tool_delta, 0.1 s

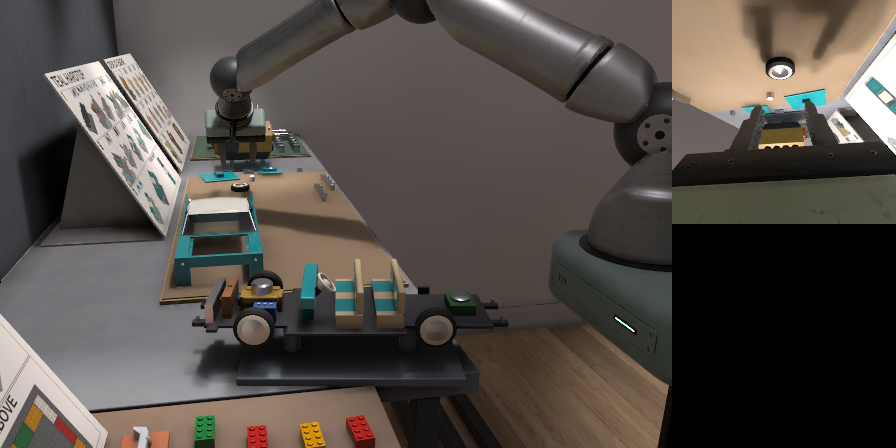R -201 241 1236, -10 73 67, -99 1 -15, 48. Base. Camera 323, 0 30 95, 100 0 0

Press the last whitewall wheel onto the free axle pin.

R512500520498496499500
